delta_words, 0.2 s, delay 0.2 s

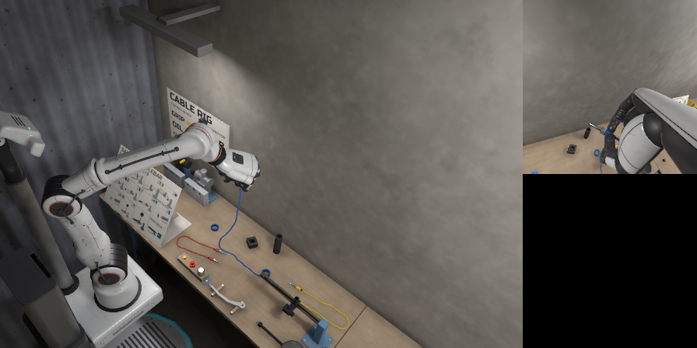R -5 923 963, -3 97 26, 100 0 10, 0, tips 24 53 154, 26 79 156, 9 64 89, -14 61 79, -32 59 72. Base. Camera 1439, 5 68 74, 100 -8 0

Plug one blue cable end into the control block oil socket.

R up 1 tipaway 0 open 1t503518491i504481488m500500500r500500500l501500500 B500500500
